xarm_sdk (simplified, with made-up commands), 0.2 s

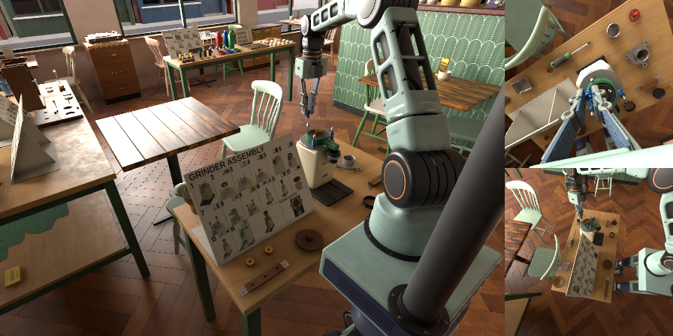R 565 -249 314, -2 1 -100, -27 -96 -1, 14. Base. Camera -136 486 734, 68 -46 -57, -58 -82 -3
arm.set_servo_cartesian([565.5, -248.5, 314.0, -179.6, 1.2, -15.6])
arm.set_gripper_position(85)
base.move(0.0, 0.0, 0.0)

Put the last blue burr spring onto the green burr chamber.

arm.set_servo_cartesian([573.0, -260.6, 296.0, -179.8, 0.5, -15.3])
arm.set_gripper_position(55)
base.move(0.0, 0.1, 0.0)
